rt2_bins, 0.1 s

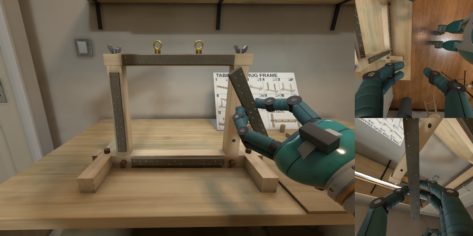R 477 -138 197, 93 28 25, -8 80 -60, 17, tips 0 -17 145, 12 18 146, -12 17 147. L 411 122 382, 0 -1 -100, -100 -1 0, 40, tips 0 29 146, 12 -28 147, -12 -28 147. Base. Head 0 16. Camera 201 0 262, 96 0 -28, 0 -100 0

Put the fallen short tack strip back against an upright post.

0 134 124 125 151 140 121 250 128 128 128 128 128 128 128 128 128 128 128 128 128 128 128 174 128 128 128 128 128 128 128 128 128 128 128 128 128 128
